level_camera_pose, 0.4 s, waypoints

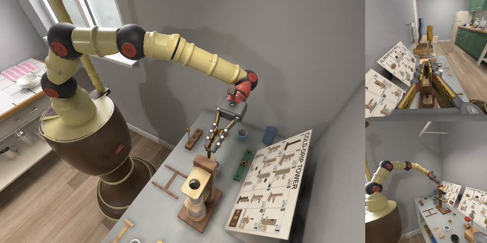R 53 490 338, -52 27 -81, -84 0 54, 10. Base. Camera 838, -6 74 68, 100 8 0
R513622335448527419416500554010 B500500500

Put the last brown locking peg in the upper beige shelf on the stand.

R513623334448527419416500554000
